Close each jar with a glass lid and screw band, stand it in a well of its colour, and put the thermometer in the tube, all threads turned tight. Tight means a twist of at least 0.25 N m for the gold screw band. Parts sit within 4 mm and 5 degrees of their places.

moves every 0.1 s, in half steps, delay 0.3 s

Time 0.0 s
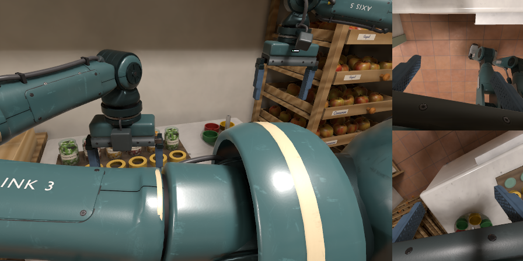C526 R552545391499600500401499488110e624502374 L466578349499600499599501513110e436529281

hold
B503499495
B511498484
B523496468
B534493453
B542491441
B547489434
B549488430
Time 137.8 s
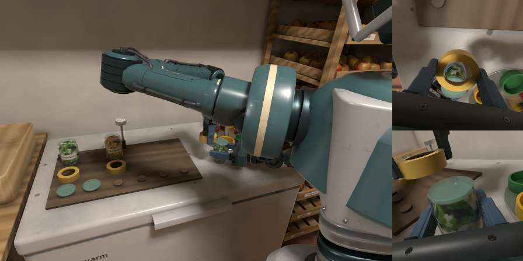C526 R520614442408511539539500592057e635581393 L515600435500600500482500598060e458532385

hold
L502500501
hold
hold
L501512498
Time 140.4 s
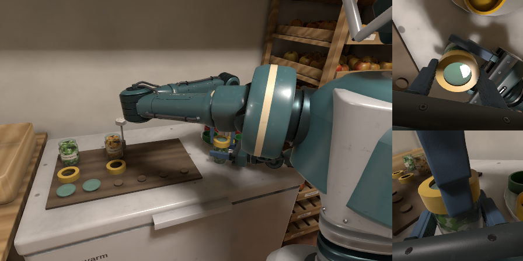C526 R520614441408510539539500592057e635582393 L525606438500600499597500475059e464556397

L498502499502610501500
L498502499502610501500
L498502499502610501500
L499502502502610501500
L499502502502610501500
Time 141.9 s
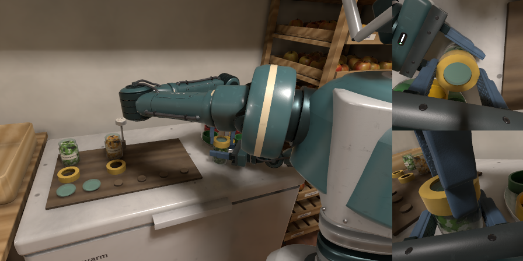C526 R520614442408511539539500592057e635581393 L525606438500600499401500512059e463555397

L502500501501524498514
L500500500501504498500
L500500500
hold
L500500500500496500500
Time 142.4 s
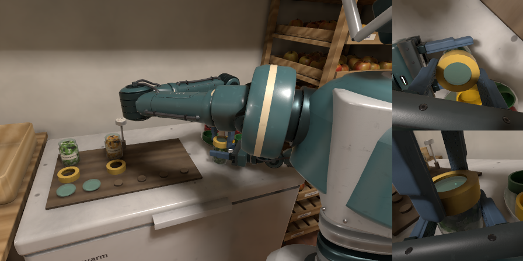C526 R520614442408511539539500592057e635581393 L525606438500600500431500572065e463555397

L500502500500482500500
L500502500500464500500
L500502500498432499500
L500500500498404499500
L500500500498392499500
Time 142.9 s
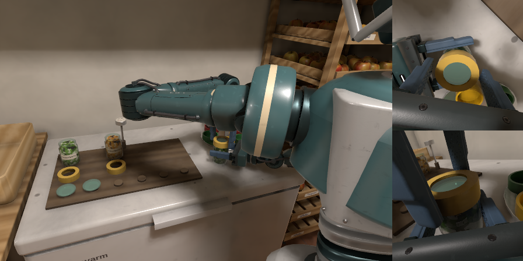C526 R520614442408510539539500592057e635581393 L525607438500600500427500569073e463554396

L500500500500388500500
L500500500498388499500
L501500498498388499500
L500500500498388499500
L500500500500386500500
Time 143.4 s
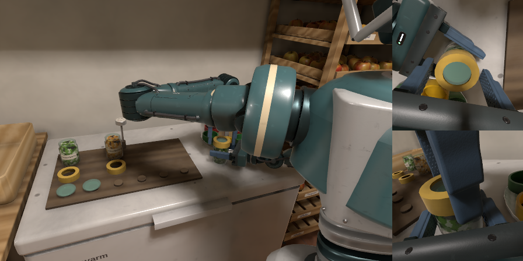C526 R520614442408510539539500592057e635581393 L525607438500600500400500492073e463555396

L500500500498386499500
L500500500498390499500
L500500500498390499500
L500502500498388499500
L500500500498388499500
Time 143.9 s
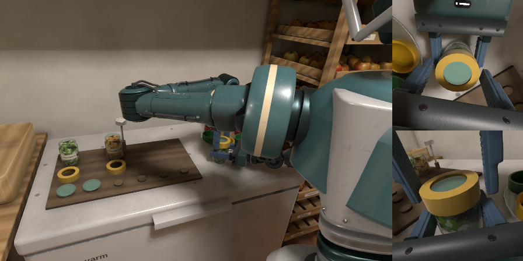C526 R520614442408510539539500592057e635581393 L525607438500600500457500410073e463555396

L500500500498388499500e501494503
L500500500498388499500
L500500500498388499500
L500500500498388499500
L500500500498388499500
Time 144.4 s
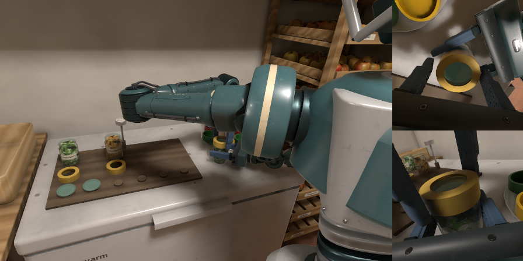C526 R520614442408510539539500592057e635581393 L525607438500600500555500417073e463555396

L500500500498388499500
L500500500498386499500
L500500500498388499500
L501500498498396499500
L501500498500434500500
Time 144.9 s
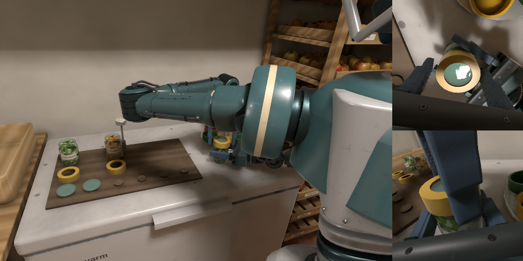C526 R520614442408510539539500592057e635582393 L525607438500600500600500505073e463555396

hold
L500500500500496500500
hold
hold
L500500500500502500460
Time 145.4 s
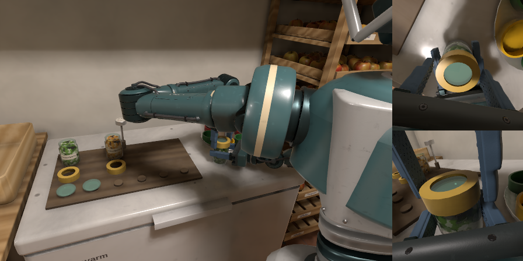C526 R520614442408510539539500592057e635582393 L525607438500600500572500569073e463556396

L500500500500502500460
L500500500500500500460
L500500500500500500460
L500500500500500500490
L500500500500500500490
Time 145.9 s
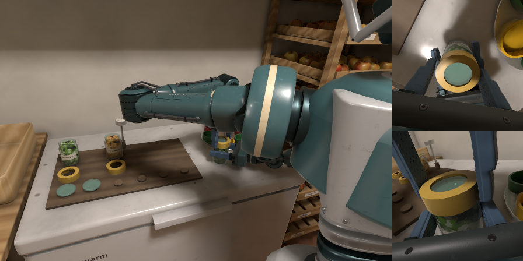C526 R520614442408510539539500592057e635582393 L525607438500600500573500569062e463556396

L500500500500502500490
L500502500500516500500
L500506500500536500500
L500506500502568501500
L500506500502596501500
L500506500502610501500
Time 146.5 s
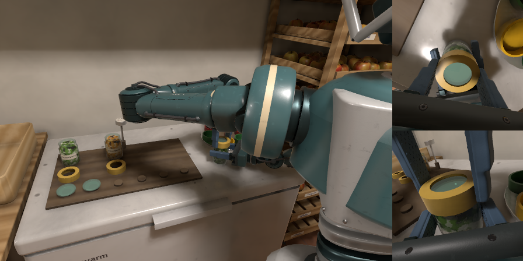C526 R520614441408510539539500592057e635582393 L525607438500600500576500566059e463556396

L499506502502612501500
L499506502502614501500
L499506502502612501500
L500504500504614499500
L500504500504612499500
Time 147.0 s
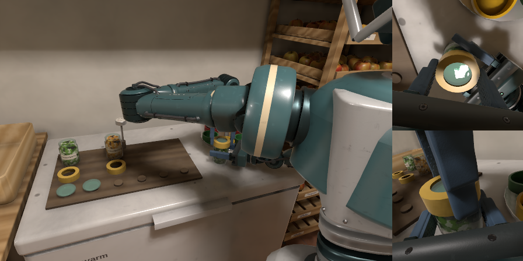C526 R520614441408510539539500592057e635582393 L525607438500600499599500488059e463556396

L499504502503612499500
L499504502502614501500
L499504502503614499500
L499504502504612499500
L499504502504612499500
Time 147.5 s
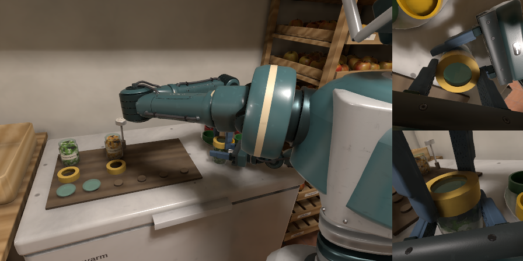C526 R520614441408511539539500592057e635582393 L525607438500600499541499409059e463555397

L499504502503612499500
L499502502503614499500
L499502502503614499500
L499502502503614499500
L500502500503608499500
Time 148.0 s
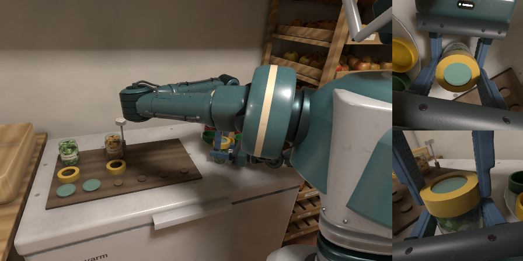C526 R520614441408511539539500592057e635582393 L525607438500600499442499418059e463555397

L500502500503580499500
L500502500503554499500
L501502496501550498500
L501502496498548499500
L501502496499536497500
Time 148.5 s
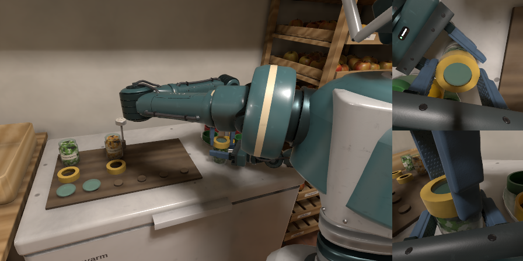C526 R520614442409511541541499591057e635584391 L525607438499600500400499495060e463555397

hold
hold
hold
R500500500500500500500
hold
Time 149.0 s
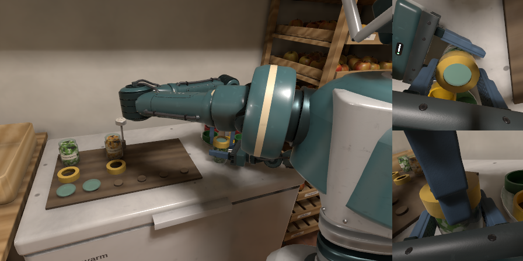C526 R520614443410511542542500591057e635585391 L525607439500600501402500520059e463554396

hold
hold
R501500498500496500512
hold
R501500498
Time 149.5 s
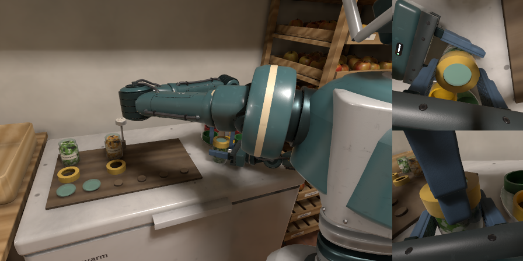C526 R520614443410510543543500590056e634587390 L525607439500600501402500522059e463554396

hold
R499498497500498500540 L501500498
L501488498
R501500498500500500500 L501472498
R501500498 L499442502
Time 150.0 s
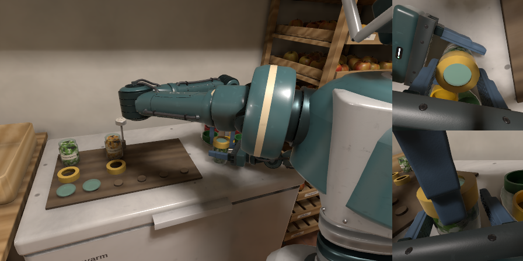C526 R520614443410510542542500591073e635585391 L525607438500600501403500524059e463554396

L501418504499498502500
L511410517499492502500
L525416532500482500500e537524556
L537438545500474500500e547516565
L544458554500468500500e554504568
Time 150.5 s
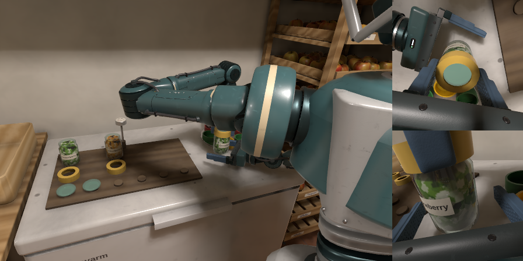C526 R520614443410510542542500591108e635585391 L526594438500600500403500523059e464553398

R500500500 L548478557500466500500e553496561
L549490560502464501500e549488554
L547500559502464501500e545484546
L547506559501464498500e547480542
L549514558501466498500e544480537
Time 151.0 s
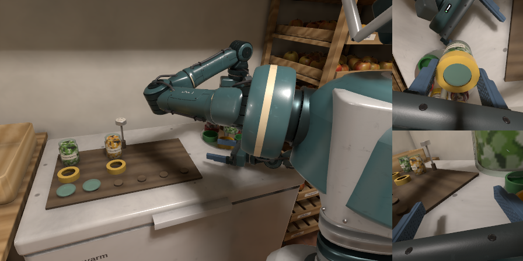C526 R520614443410510542542500591108e635585391 L536582452500600499400500496059e476556414

L548520557500466500500e547480536
L543536553502468501500e541496527
L535550544503474499500e534512518
L522550527501484498500e520516509
L511538512
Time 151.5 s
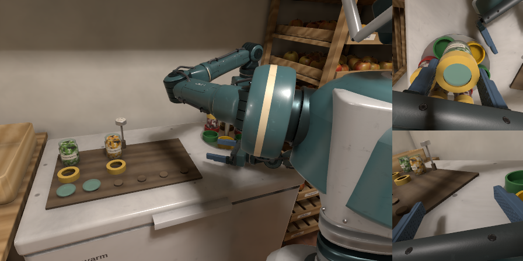C526 R520614443410510542542500591108e635585391 L548586468500600499407499464059e489552426

L503522503500498500500
hold
L501500498
hold
hold
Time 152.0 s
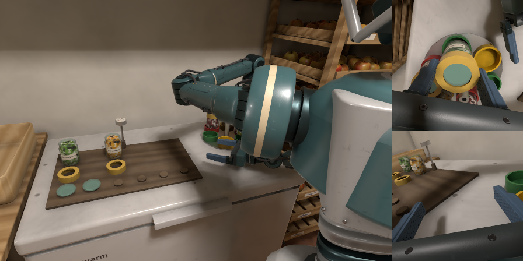C526 R520614443410510542542500591108e635585391 L552596473500600500411500454059e494554429

L499510502
L501524504
L501532504
L500530500
L501526498
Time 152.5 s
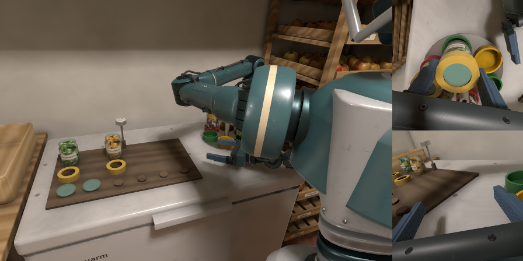C526 R520614443410510542542500591108e635585391 L552598473500600500411500454059e494555428

L500520500
L500514500
L500508500
hold
L500502500501500498513
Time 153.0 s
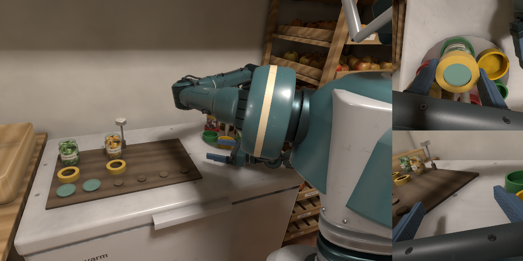C526 R520614443410510542542500591108e635585391 L553605473500600500411500454059e494558428

hold
L500502500500500500500
hold
L500496500
L500480500
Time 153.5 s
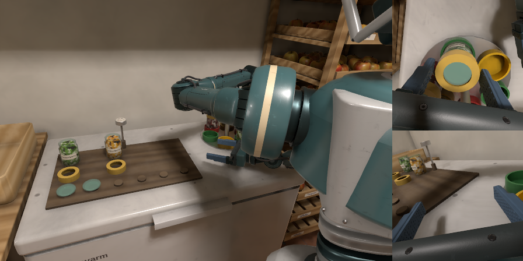C526 R520614443410510542542500591108e635585391 L553606473501600500411501455072e494559428

L496464499
L481452493500494500500
L462448488500484500497
L435460481500474500500
L411478475498468499500
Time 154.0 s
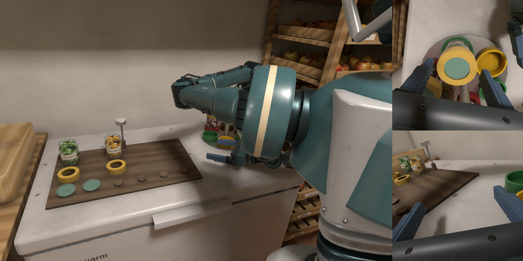C526 R520614443410510542542500591108e635585391 L552601473500600500411500454072e494557428

L402490471498464499500
L400492471500462500500
L400494471499462502500
L400494471497462501500
L400494471498462499500
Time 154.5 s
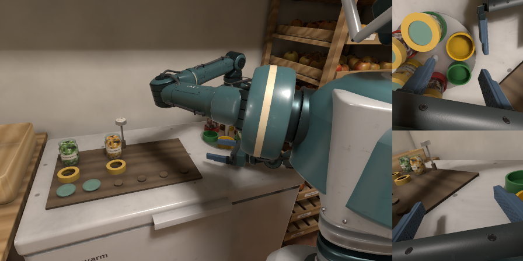C526 R520614443410510542542500591108e635585391 L531593467501600500427501432069e480553418

L402494471500462500500
L399494473500462500500
L403494474498464499500
L399492473498462499500
L400494471499462502500
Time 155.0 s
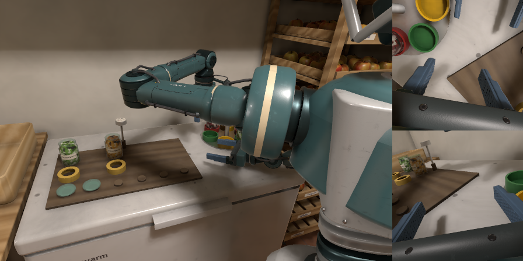C526 R520614443410510542542500591108e635585391 L505591459500600500455501411069e464547399

L402494471499462502500
L402494471500462500500e485482441
L402494471500464500500e490484450
L399492473500462500500e493486455
L400494471499462502500e495486460
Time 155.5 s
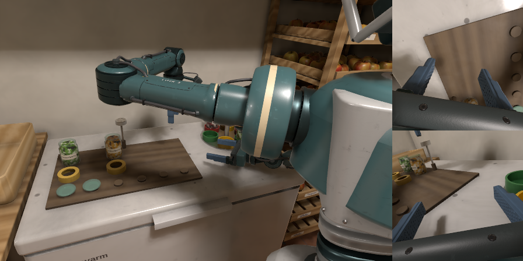C526 R520614443410510542542500591108e635585391 L478590450500600500489500401069e456538381

L402494471500462500500e497488467
L400494471500462500500e499486474
L399494473499464502500
L403498474499464502500
L409508474500466500500
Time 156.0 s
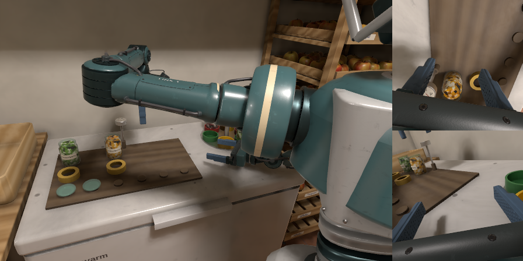C526 R520614443410510542542500591108e635585391 L451588442501600500525500403069e455534368

L433530480500474500500
L460548488499484502500
L482548496
L496538499
L500522500500500500500
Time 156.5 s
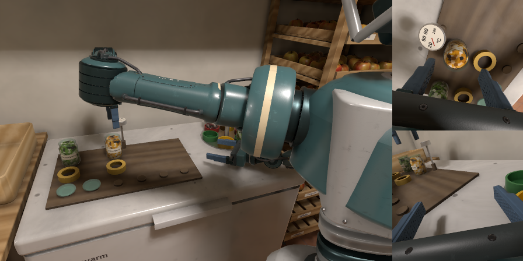C526 R520614443410510542542500591108e635585391 L429591435501600500551500414069e455532365

hold
L502500501
hold
L500502500
L500516500
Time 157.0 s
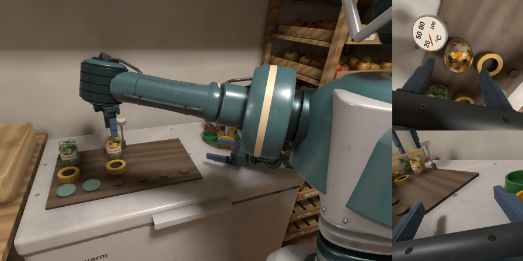C526 R520614443410510542542500591108e635585391 L428598435500600500553500415069e455533366

L503532499
L503540499
L501540498
L500534500
L500528500
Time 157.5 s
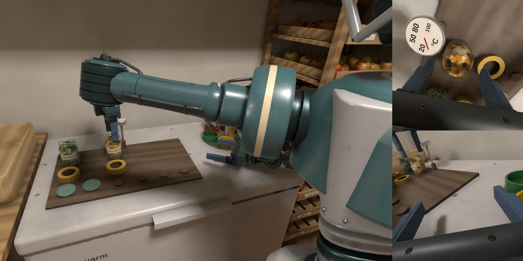C526 R520614443410510542542500591108e635585391 L428603435500600500553500415069e455533366

L500520500
L500512500
L500506500
hold
hold
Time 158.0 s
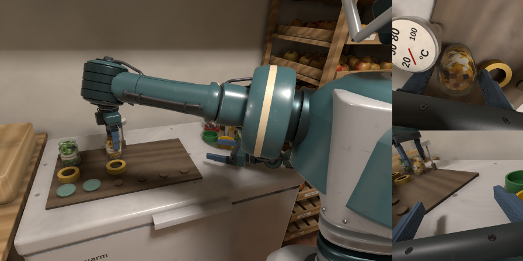C526 R520614443410510542542500591108e635585391 L428610435500600500553500415069e455534368

L500500500500500500460
L500500500500500500460
L500500500500500500460
L500500500500500500460
L501500498500500500490
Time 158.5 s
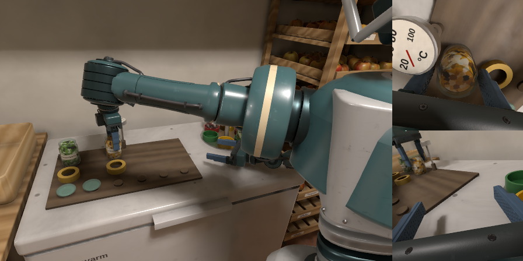C526 R520614443410510542542500591108e635585391 L428611435500600500553500415062e455535368

L501500498500500500490
L501498498500500500490
L500482500
L500460500
L502430501
L509408499
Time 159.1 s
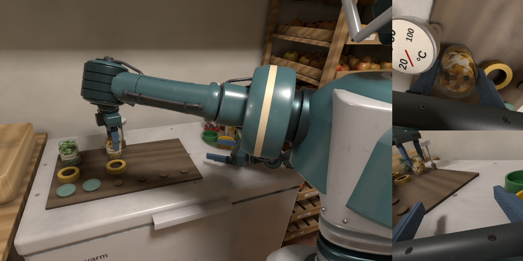C526 R520614443410510542542500591108e635585391 L428611435500600500553500415056e455534368

L532406499500502500500e499494478
L559422500500506500500
L584446502500508500500
L601472502500508500500
L609492503501508498500
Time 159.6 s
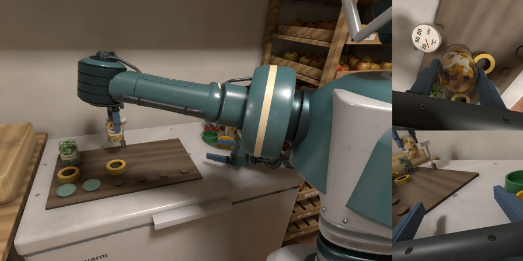C526 R520614443410510542542500591108e635585391 L433591435500600500552500415056e455532364

L610504501501508498500
L610510501501508498500
L612512502498508499500
L612512502498508499500
L610512501501510498500
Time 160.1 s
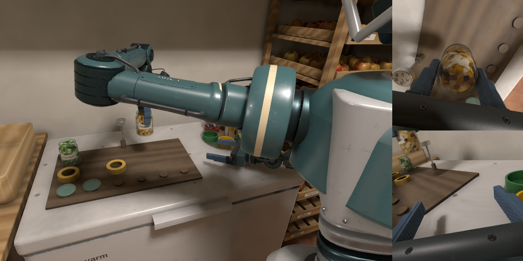C526 R520614443410510542542500591108e635585391 L460586436500600500545501411056e455531361

L610510501501510498500
L609510503501508498500
L609512503501508498500
L607512502501508498500
L606516500498508499500
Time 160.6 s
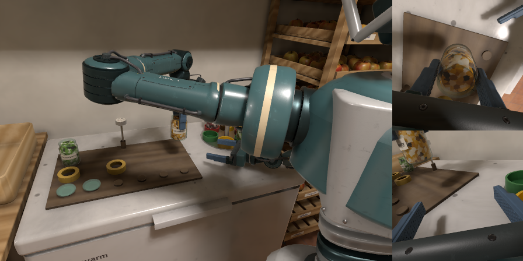C526 R520614443410510542542500591108e635585391 L490590437500600500538500407056e455533369

L604524501498508499500
L590542502500508500500
L568554501501506498500
L541552498
L515538499
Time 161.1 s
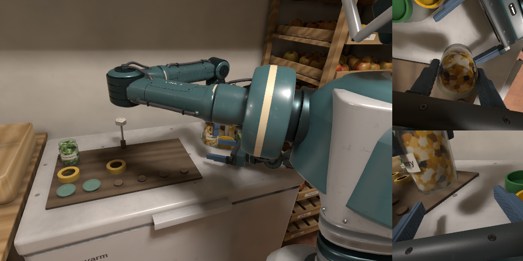C526 R520614443410510542542500591108e635585391 L518595438500600500531500405056e459542389

L503520499
L500504500
L500498500
hold
L500500500
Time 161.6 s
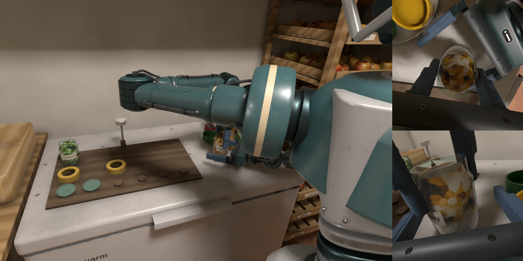C526 R520614443410510542542500591108e635585391 L526606438500600500529500404056e463548397

L500512500
L500526500
L500530500
L502526501
L502518501
L500512500
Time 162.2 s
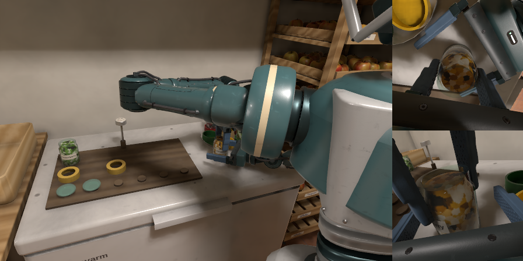C526 R520614443410510542542500591108e635585391 L525610438500600500529500404056e463549397

hold
L500502500500500500513
hold
hold
hold
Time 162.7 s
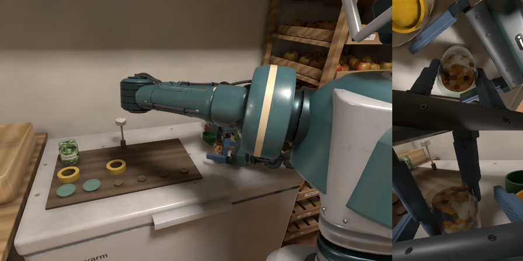C526 R520614443410510542542500591108e635585391 L526613438500600500529500404057e463550398

L498496499
L498482499
L500464500
L499444497
L492432497500498500494
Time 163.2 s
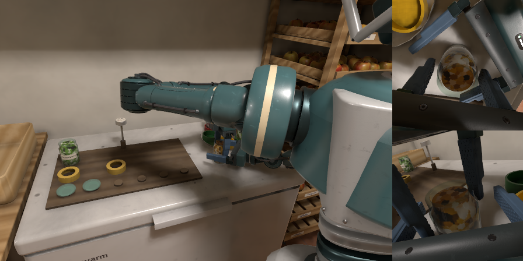C526 R520614443410510542542500591108e635585391 L525613438500600500529500404069e463550398

L474446489499494502500
L450470478499488502500
L427494466500482500500
L412510460500478500500e467444397
L405518456500476500500e476450389
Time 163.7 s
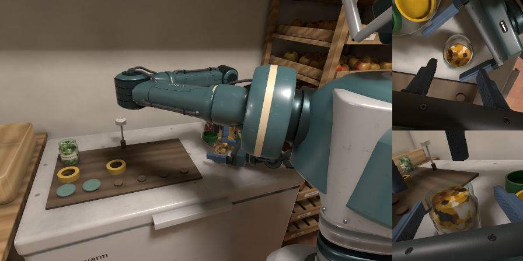C526 R520614443410510542542500591108e635585391 L522599436500600500532500405063e461546395

L405518458500476500500
L405518458500478500500
L405518456498478499500
L405518458500476500500
L403518457499476502500
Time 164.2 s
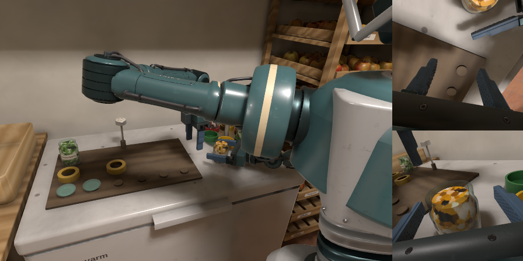C526 R520614443410510542542500591108e635584391 L498602425500600500551500414063e455532368

L405518458499476502500
L405516458500476500500e516488444
L403516457500476500500e514494450
L403518457500476500500e512496460
L405518458499478502500e510498465
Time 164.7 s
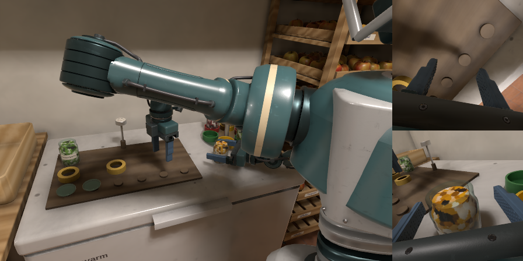C526 R520614443410510542542500591108e635584391 L472607413500600500569500428063e458522347

L403518457499478502500
L405518458500476500500
L405518458500476500500
L410516460499478502500
L417514464499480502500
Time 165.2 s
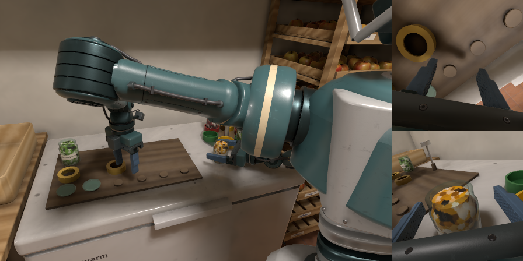C526 R520614443410510542542500591108e635585391 L446612400500600500583500444063e461522336

L437510473500484500500
L462506482500490500500
L482504491
hold
hold
